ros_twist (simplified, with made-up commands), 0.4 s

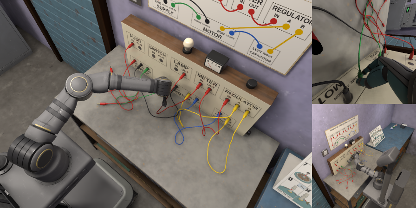R 662 -101 875, 70 -18 -69, -1 96 -27, 2, tips 14 30 105, 14 52 107, 6 37 53. Base. Camera 144 -451 1739, 39 32 -86, 62 -78 0

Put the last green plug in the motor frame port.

twist: {linear: {x: -0.042, y: 0.000, z: -0.003}, angular: {x: 0.02, y: 0.22, z: 0.00}}
gripper: {position: 0.010}
thumb: {thumb_x: -0.001, thumb_y: -0.021, thumb_z: 0.001}
index: {index_x: -0.002, index_y: 0.021, index_z: -0.004}
middle: {middle_x: 0.000, middle_y: -0.003, middle_z: 0.010}
cmd_vel: {linear: {x: 0.000, y: 0.000}, angular: {z: 0.000}}
